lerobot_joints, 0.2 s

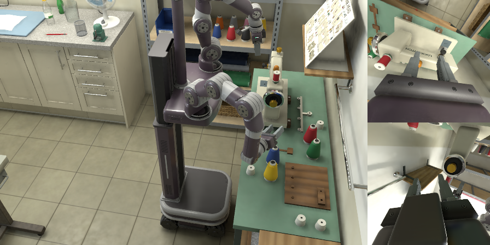R joints 33 51 31 100 -94 -90 156, 428 -165 213, 49 87 0, -81 45 -37, 46. L joints 15 -17 9 131 0 49 -6, 298 250 377, 14 4 -99, -16 99 2, 43. Torso joints 779. Base. Camera 317 -1484 1418, -18 72 -67, 98 21 -4
{"right_j1.pos": 33.3, "right_j2.pos": 51.3, "right_j3.pos": 31.3, "right_j4.pos": 99.7, "right_j5.pos": -94.2, "right_j6.pos": -89.5, "right_j7.pos": 155.9, "right_grip.pos": 49, "left_j1.pos": 14.5, "left_j2.pos": -16.6, "left_j3.pos": 8.8, "left_j4.pos": 130.7, "left_j5.pos": 0.0, "left_j6.pos": 48.9, "left_j7.pos": -5.5, "left_grip.pos": 46, "t1.pos": 778.8, "forward.pos": 0.0, "left.pos": 0.0, "turn_left.pos": 0.0}

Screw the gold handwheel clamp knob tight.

{"right_j1.pos": 34.5, "right_j2.pos": 51.3, "right_j3.pos": 31.4, "right_j4.pos": 99.9, "right_j5.pos": -93.6, "right_j6.pos": -89.6, "right_j7.pos": 156.2, "right_grip.pos": 49, "left_j1.pos": 14.5, "left_j2.pos": -16.6, "left_j3.pos": 8.8, "left_j4.pos": 130.7, "left_j5.pos": -0.1, "left_j6.pos": 48.9, "left_j7.pos": -5.5, "left_grip.pos": 46, "t1.pos": 778.8, "forward.pos": 0.1, "left.pos": 0.0, "turn_left.pos": 0.0}
